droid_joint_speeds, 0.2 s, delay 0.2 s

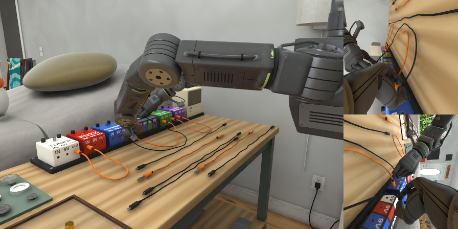R joints 88 8 -104 55 102 -25 -61, 703 56 862, 65 0 -76, 0 100 0, 0, tips 15 31 91, 16 46 92, 6 38 55, -8 35 48, -19 35 44. L joints 100 30 -139 69 17 19 33, 682 164 804, 64 0 -77, 0 100 0, 0, tips 15 -31 91, 16 -45 92, 5 -37 55, -8 -35 48, -18 -35 44. Torso joints 626. Base. Camera -16 791 1135, 59 -77 -25, -79 -61 -1

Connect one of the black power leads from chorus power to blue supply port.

[0.00, 0.00, 0.00, -0.01, 0.00, 0.00, -0.01, 1.00, -0.004, -0.006, 0.000, 0.000, 0.005, 0.000, 0.000, -0.005, 0.007, 0.000, -0.002, 0.005, 0.000, 0.000, 0.000, 0.00, 0.00, 0.00, -0.01, 0.00, 0.00, 0.00, 1.00, -0.003, 0.005, 0.000, 0.000, 0.000, 0.000, 0.000, 0.000, 0.008, 0.000, 0.000, 0.006, -0.002, 0.005, 0.005, 0.000, 0.000, 0.000, 0.00]
